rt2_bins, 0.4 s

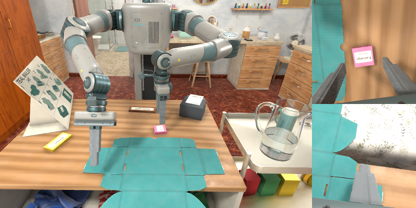R 909 -133 77, 52 0 -85, 0 -100 0, 0. L 625 87 83, 0 0 -100, -99 -14 0, 80. Base. Camera 1380 72 547, -88 -1 -47, -1 100 1

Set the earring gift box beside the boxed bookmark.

0 128 128 128 128 128 128 250 129 127 85 128 128 126 96 128 128 128
